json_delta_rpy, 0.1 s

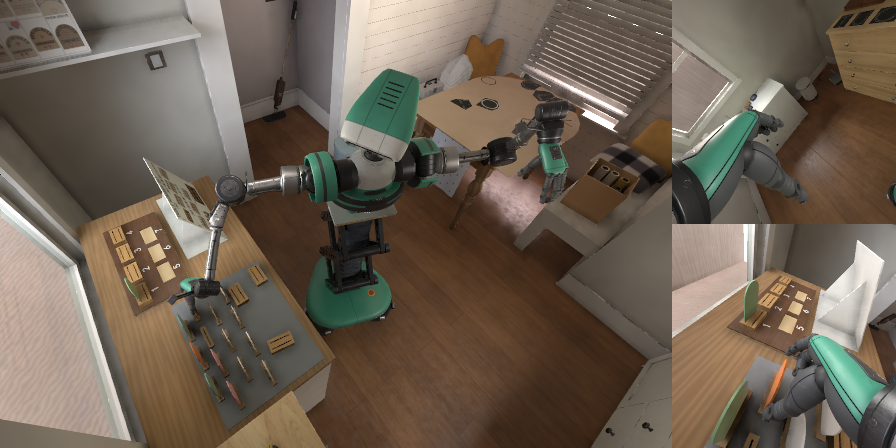R 207 -756 114, 13 -32 -94, -94 -35 -1, 63, tips 15 -6 124, 15 100 125, 6 43 74, -10 40 66, -21 39 60. L 343 393 591, 0 0 -100, -100 0 0, 96, tips 15 12 123, 21 -106 124, 4 -106 125, -13 -107 122, -28 -104 102. Base. Camera 828 -437 1268, -57 22 -79, 29 96 6

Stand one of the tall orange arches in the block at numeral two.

{"right": {"position": {"x": -0.1, "y": -0.2, "z": -4.4}, "grip": 0.66}}
